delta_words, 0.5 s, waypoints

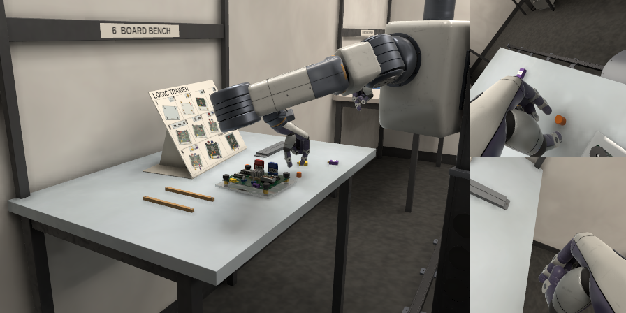R 479 269 1667, 0 100 0, -64 0 77, 0, tips 21 44 80, 17 48 125, 6 44 74, -10 40 66, -23 39 60. L 189 381 1306, 0 100 0, -89 0 -46, 16, tips 15 -25 125, 15 -69 126, 6 -44 74, -10 -40 66, -21 -39 60. Base. Camera 433, 0 27 96, 100 0 0

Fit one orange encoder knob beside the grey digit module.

R right 0t500500500i499500500m500500500r500500501l500500500 L right 11 down 31 away 5 ccw 1 close 1t500500500i500500500m500500500r500500500l500500500 B500500500
